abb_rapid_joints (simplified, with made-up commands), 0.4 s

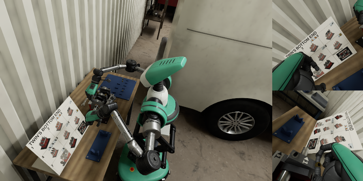R joints 98 26 -83 85 105 -63 -27, 517 46 175, 0 -1 -100, 12 99 -1, 0, tips 16 35 105, 23 56 107, 7 43 71, -10 40 63, -21 39 57. L joints 103 101 -65 134 90 -82 33, 381 339 281, -1 1 -100, -100 1 1, 22, tips 15 -21 124, 15 -72 125, 6 -43 74, -10 -40 66, -21 -39 60. Torso joints 228. Base. Camera 96 935 1112, 9 -77 -63, -96 -23 14
T_ROB_R: MoveAbsJ [97.6,25.8,-83.3,85.0,104.7,-63.3,-27.0], v10, fine, tool0;
T_ROB_R: g_MoveTo 0.0;
T_ROB_R: Set_thumb [16.1,35.1,105.0];
T_ROB_R: Set_index [23.3,56.0,106.5];
T_ROB_R: Set_middle [6.6,43.1,71.3];
T_ROB_R: Set_ring [-9.8,40.2,63.1];
T_ROB_R: Set_little [-21.1,39.0,56.9];
T_ROB_L: MoveAbsJ [103.1,101.1,-64.8,134.0,90.1,-81.5,33.4], v10, fine, tool0;
T_ROB_L: g_MoveTo 22.2;
T_ROB_L: Set_thumb [15.4,-20.7,123.8];
T_ROB_L: Set_index [15.3,-72.5,125.2];
T_ROB_L: Set_middle [6.2,-43.4,74.1];
T_ROB_L: Set_ring [-10.0,-39.8,66.0];
T_ROB_L: Set_little [-21.3,-38.8,59.8];
Set_torso [228.4];
Set_base [0.0,0.0,0.0];

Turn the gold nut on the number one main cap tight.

T_ROB_R: MoveAbsJ [106.0,28.8,-92.7,101.9,74.1,-59.9,39.6], v200, fine, tool0;
T_ROB_R: Set_thumb [19.3,50.1,97.3];
T_ROB_R: Set_index [22.1,42.5,98.6];
T_ROB_R: Set_middle [6.6,43.2,66.5];
T_ROB_R: Set_ring [-9.7,40.2,58.3];
T_ROB_R: Set_little [-20.7,39.3,53.2];
T_ROB_L: Set_thumb [15.5,-20.7,123.8];
T_ROB_L: Set_index [15.2,-72.9,125.1];
T_ROB_L: Set_middle [6.0,-43.6,73.4];
T_ROB_L: Set_ring [-10.0,-39.7,66.0];
T_ROB_L: Set_little [-21.0,-38.8,59.9];
Set_base [-0.1,0.0,0.0];
